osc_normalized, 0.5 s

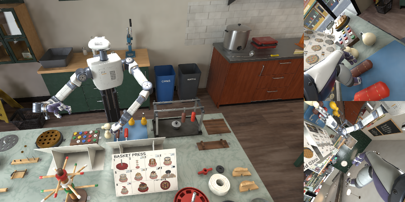R 498 -419 417, 94 34 -1, -34 94 1, 50, tips 15 14 124, 24 79 125, 6 79 125, -10 40 66, -21 39 60. L 490 -88 50, 0 0 -100, 35 94 0, 51, tips 16 -14 125, 24 -79 126, 7 -80 125, -10 -40 66, -22 -39 59. Base. Camera 1631 -267 1274, -71 33 -62, 44 90 -3

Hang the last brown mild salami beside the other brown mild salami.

[0.000, 0.000, 0.000, 0.000, 0.000, 0.000, -0.05, 0.000, 0.000, 0.000, 0.000, 0.000, 0.000, 0.000, 0.000, 0.000, 0.000, 0.000, 0.000, 0.000, 0.000, 0.000, -0.002, -0.003, -0.099, 0.000, 0.000, 0.000, -0.07, 0.000, 0.000, 0.000, 0.000, 0.000, 0.000, 0.000, 0.000, 0.000, 0.000, 0.000, 0.000, 0.000, 0.000, 0.000, 0.000, 0.000, 0.000]
